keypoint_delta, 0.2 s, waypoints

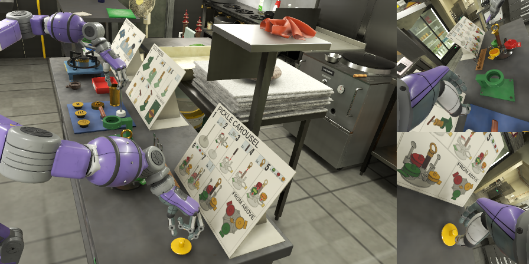R 31 691 660, 1 97 -26, 99 -5 -14, 30, tips 15 24 124, 24 70 125, 7 70 125, -10 40 66. L -285 546 1290, 1 100 0, -92 1 40, 33, tips 15 -23 124, 24 -70 125, 6 -70 125, -10 -40 66. Base. Camera 748, 5 49 87, 99 -11 0

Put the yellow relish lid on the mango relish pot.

R499520500505500500496500501t500499500r500500500 L500500500t500500500i500500500r500500500 B500500500
